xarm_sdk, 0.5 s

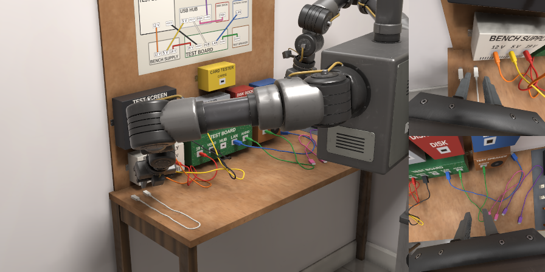R 449 -253 215, 26 -2 -97, -9 -100 0, 26. L 641 241 55, 60 -34 -73, -49 -87 0, 29. Base. Camera -489 1357 780, 59 -73 -35, -78 -63 -2
right.set_servo_cartesian([448.9, -252.7, 215.5, -179.8, -15.1, -5.4])
right.set_gripper_position(198)
left.set_servo_cartesian([641.3, 241.1, 55.2, 179.7, -43.1, -29.0])
left.set_gripper_position(222)
base.move(0.0, 0.0, 0.0)

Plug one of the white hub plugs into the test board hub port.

right.set_servo_cartesian([449.1, -252.9, 215.3, -179.7, -15.1, -5.4])
left.set_servo_cartesian([665.8, 227.1, 24.0, 179.7, -43.1, -30.8])
